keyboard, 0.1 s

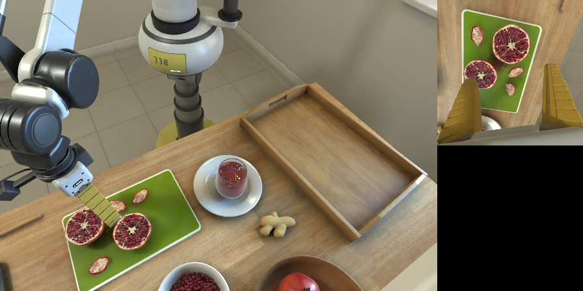R -260 532 226, 1 100 1, -79 0 61, 111. Camera 648, 2 81 59, 100 -3 0

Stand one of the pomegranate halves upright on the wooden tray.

> a12 f9 s10 e1
